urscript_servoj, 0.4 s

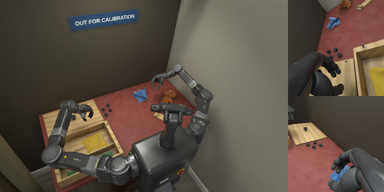R joints 84 56 -73 61 125 -73 -27, 557 -326 1066, -19 44 -88, 81 58 11, 22, tips 15 28 124, 24 66 125, 6 65 125, -10 40 66, -22 39 60. L joints 78 50 -72 81 103 -67 -39, 540 230 993, 0 0 -100, -42 91 0, 23, tips 15 -28 124, 23 -65 125, 6 -65 125, -10 -40 66, -21 -40 59. Torso joints 322. Base. Camera -318 369 2026, 59 -41 -69, -49 -87 9
servoj([1.4631, 0.9724, -1.2660, 1.0656, 2.1864, -1.2741, -0.4778]) # right
rq_move(196) # right
set_thumb([0.015, 0.028, 0.124]) # right
set_index([0.024, 0.066, 0.125]) # right
set_middle([0.006, 0.065, 0.125]) # right
set_ring([-0.010, 0.040, 0.066]) # right
set_little([-0.022, 0.039, 0.060]) # right
servoj([1.3656, 0.8762, -1.2577, 1.4215, 1.8019, -1.1642, -0.6829]) # left
rq_move(195) # left
set_thumb([0.015, -0.028, 0.124]) # left
set_index([0.023, -0.065, 0.125]) # left
set_middle([0.006, -0.065, 0.125]) # left
set_ring([-0.010, -0.040, 0.066]) # left
set_little([-0.021, -0.040, 0.059]) # left
set_torso([0.322])
set_base([0.000, 0.000, 0.0000])

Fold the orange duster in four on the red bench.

servoj([1.4997, 0.9075, -1.2765, 0.9042, 2.0827, -1.4342, -0.7996]) # right
set_middle([0.006, 0.066, 0.125]) # right
set_little([-0.021, 0.039, 0.059]) # right
servoj([1.3656, 0.8767, -1.2576, 1.4224, 1.8021, -1.1641, -0.6826]) # left
set_thumb([0.015, -0.027, 0.124]) # left
